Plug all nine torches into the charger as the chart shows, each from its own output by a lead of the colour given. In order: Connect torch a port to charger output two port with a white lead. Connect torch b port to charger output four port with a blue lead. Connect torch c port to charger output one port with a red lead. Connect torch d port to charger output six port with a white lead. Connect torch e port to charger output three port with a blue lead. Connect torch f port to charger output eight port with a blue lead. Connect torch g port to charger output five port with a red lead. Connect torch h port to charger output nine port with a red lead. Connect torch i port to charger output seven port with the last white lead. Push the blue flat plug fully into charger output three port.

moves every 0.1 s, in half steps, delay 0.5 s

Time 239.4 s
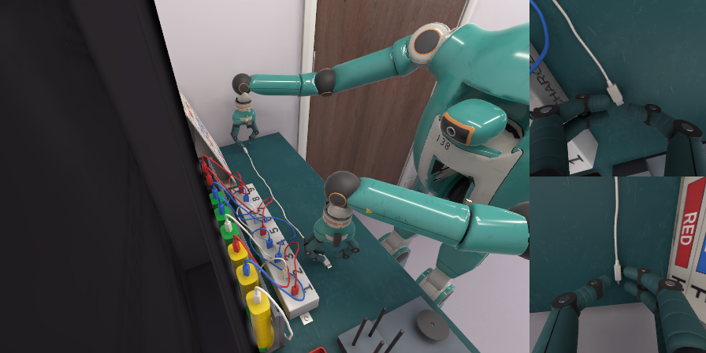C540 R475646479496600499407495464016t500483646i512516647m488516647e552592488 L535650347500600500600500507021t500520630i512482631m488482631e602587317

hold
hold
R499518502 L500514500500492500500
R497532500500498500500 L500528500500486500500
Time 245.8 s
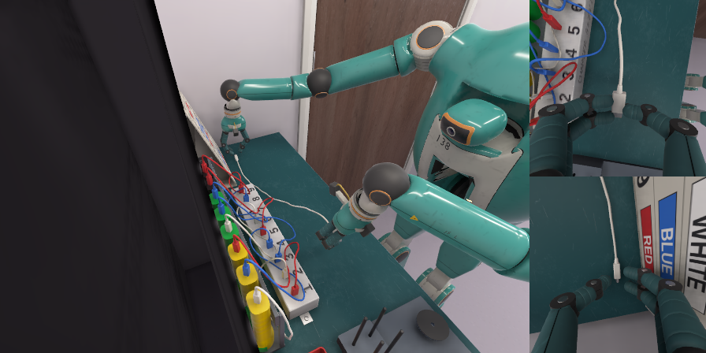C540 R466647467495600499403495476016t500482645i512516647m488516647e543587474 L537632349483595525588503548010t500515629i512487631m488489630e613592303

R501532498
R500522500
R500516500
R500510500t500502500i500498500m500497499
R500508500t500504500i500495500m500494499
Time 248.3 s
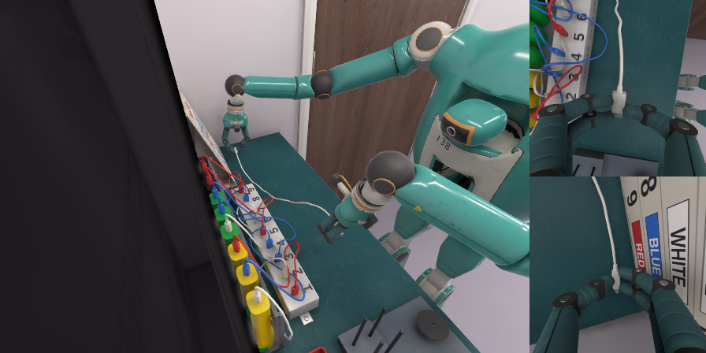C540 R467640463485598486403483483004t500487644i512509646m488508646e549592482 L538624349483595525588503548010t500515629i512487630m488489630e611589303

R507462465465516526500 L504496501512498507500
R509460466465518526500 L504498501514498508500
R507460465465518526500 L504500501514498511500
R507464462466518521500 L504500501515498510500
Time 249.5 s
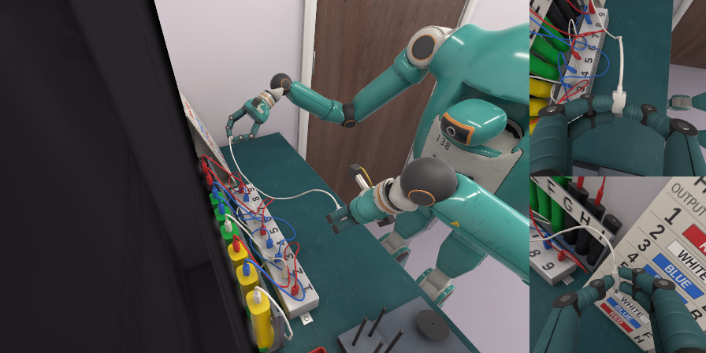C540 R470612436427544448432451554004t500487644i512509646m488508646e577624477 L539616350468583546585504552010t500515629i512487631m488489630e621597298

R493478444463528504500 L504498501514498508500
R470490451467528507500 L503500502514498508500
R448504456469526511500 L503502502514498511500
R433516465472524513500 L503502502513498510500
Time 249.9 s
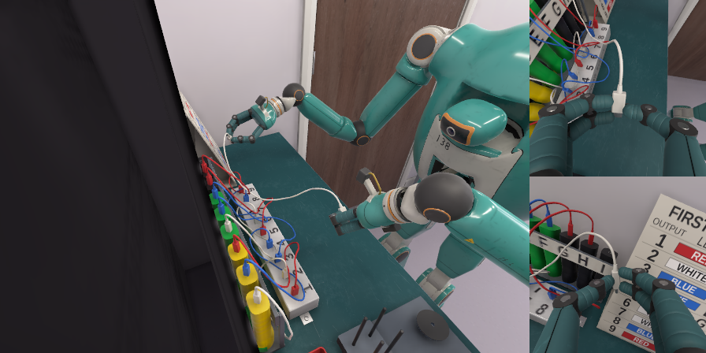C540 R472604423415528455448467579004t500487644i512509646m488508646e583630456 L540616350461575554584505554010t500515629i512487630m488489630e627602297

R427522473475520513500 L504500501512498507500
R439520480481516511500 L504498501511498506500
R459516491488512506500 L502500501506500505500
R478508496495506503500
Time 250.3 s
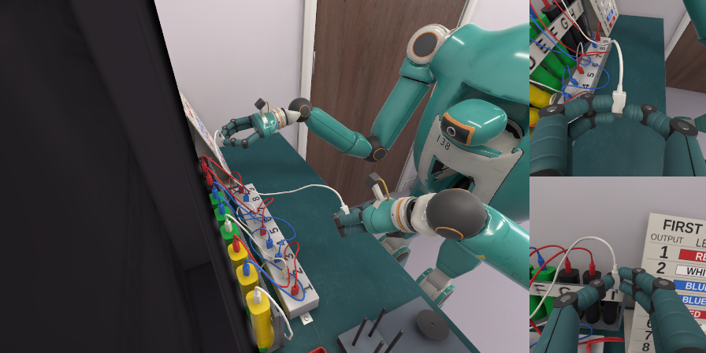C540 R466601412406512468467487593004t500487644i512509646m488508646e586629433 L541616351455566561583505556010t500515629i512487630m488489630e632607298

hold
hold
R503506502498500499500
R506514502500500497500
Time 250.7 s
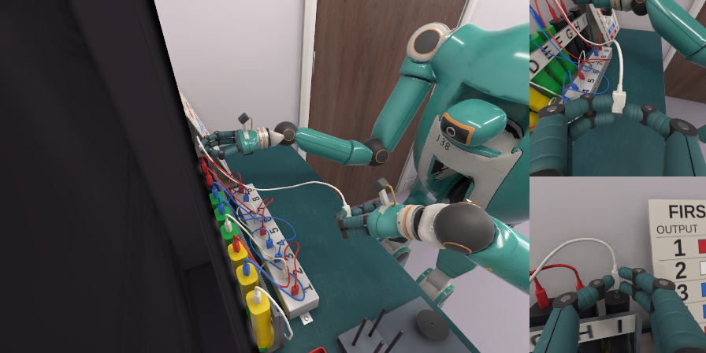C540 R453605407402501479479499598004t500487644i512509646m488508646e582624424 L542615351452559565582505557010t500515629i512487630m488489630e636611299

R503514500
R497508498
R494506498
R494504501
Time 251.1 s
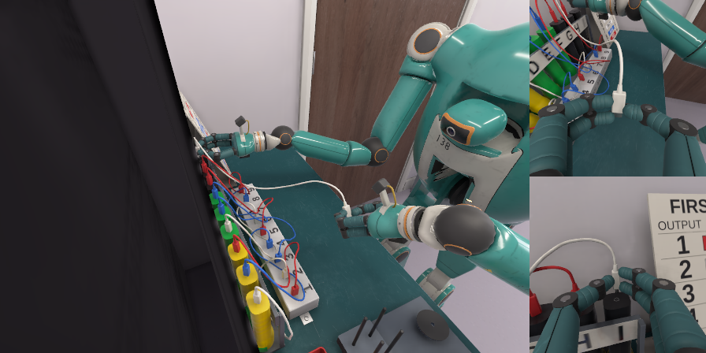C540 R452606407402500480480500598004t500487644i512509646m488508646e581624424 L542615351452559565582505557010t500515629i512487630m488489630e636611299

R497508500
R500512500t500526486i500477488m500477488
R502518501
R499522502
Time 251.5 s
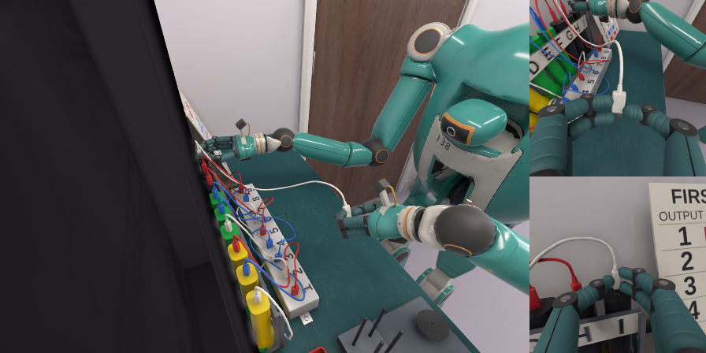C540 R452608407402501480480500598004t500487644i512509646m488508646e582624424 L542615351452559565582505557010t500515629i512487630m488489630e636611299

R499520502
R499518502
hold
hold
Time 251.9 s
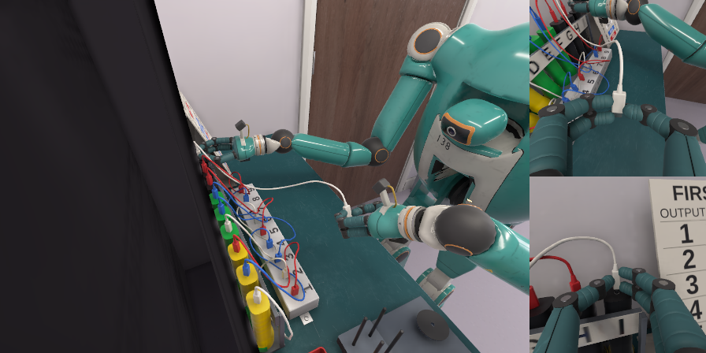C540 R452609407402500480480500598004t500487644i512509646m488509646e582624425 L542615351452559565582505557010t500515629i512487630m488489630e636611299

R499512502t500514494i500488494m500488494
R499508502t500499500i500499500m500499500
R499504502t500499500i500501500m500501500
R500500500t500499500i500502500m500502500
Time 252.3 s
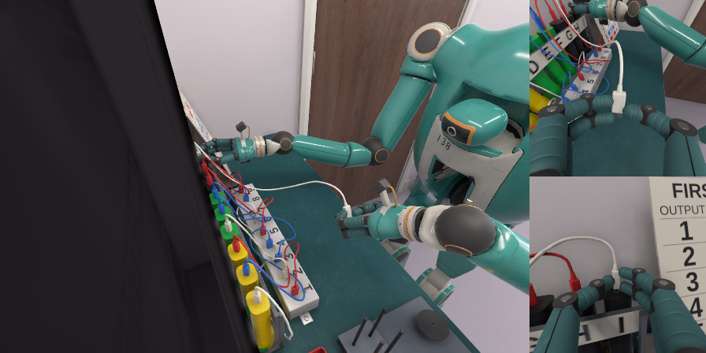C540 R452609407402500480480500598004t500487644i512509646m488509646e582624425 L542616351452559565582505557010t500515629i512487630m488489630e636611299

R498498499501500496500
R497494498502500494500
R495488496502500494500
R495486496502500494500t500498501i500496500m500496500
Ri500495500m500495500
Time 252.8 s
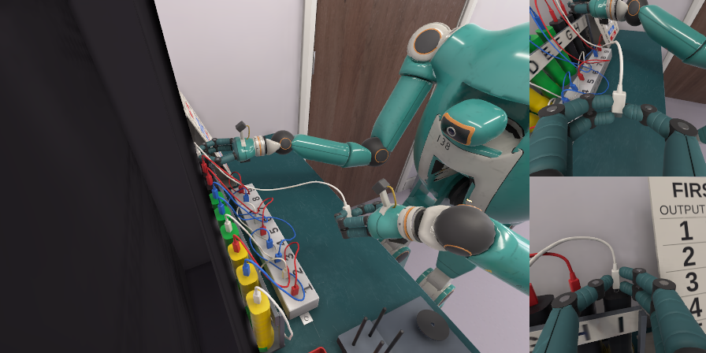C540 R452609407402501480480500598009t500485644i512511647m488510647e582624425 L542616351452559565582505557010t500515629i512487630m488489630e636611299

Ri500495500m500500499
R500502500m500498499
Rt500512496i500492496m500490496
Rt500522490i500485492m500482492
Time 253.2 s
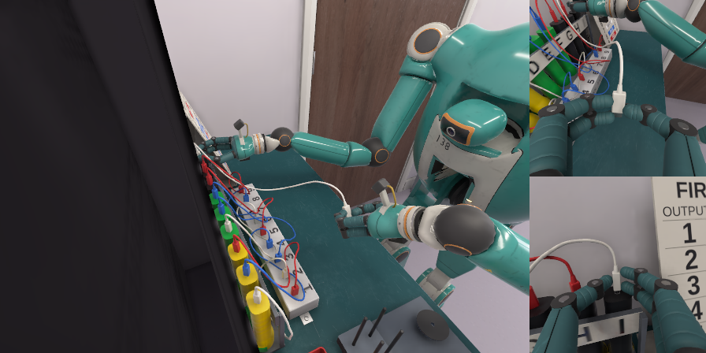C540 R451608407402505480480500598010t500485644i512512647m488511647e580622422 L542615351452559565582505557010t500515629i512487630m488489630e636611298

Rt500521490i500485492m500482492
Rt500521489i500485492m500481491
R500504500497500500500t500521489i500484492
R502504501491500505500
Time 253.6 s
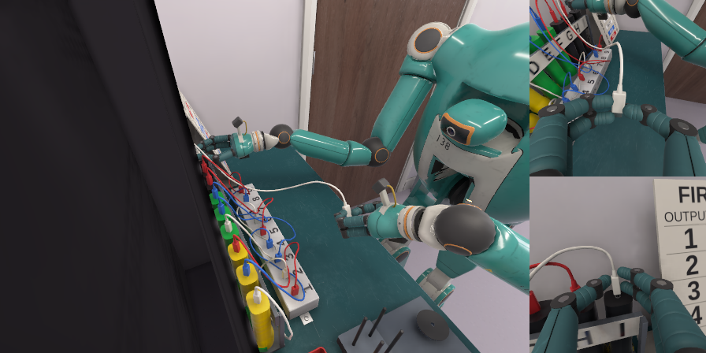C540 R451607406402506480480499598008t500483645i512507647m488510647e580622421 L542615351452559565582505557010t500515629i512487630m488489630e636611299

R502508504484500510500t500522488i500483491m500480490 Lt500492496i500509494m500505498
R502514504488500509500t500525487i500481490m500478489
R502520501t500528484i500479488m500476487
R500526500
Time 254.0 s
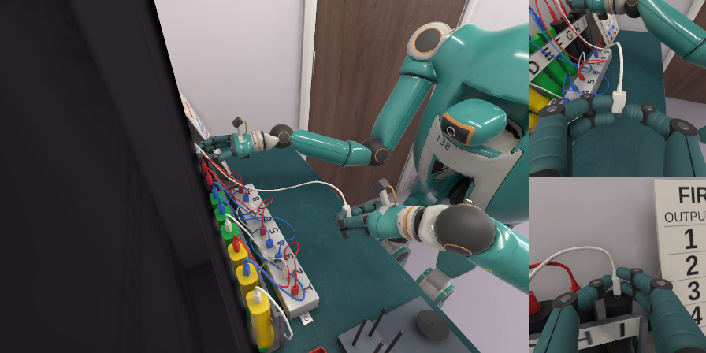C540 R451607407402506480480500598004t500486644i512506646m488509646e580622422 L542615351452559565582505557010t500515629i512487630m488489630e636611299

R498528499
R498528499
R500522500
R500508500
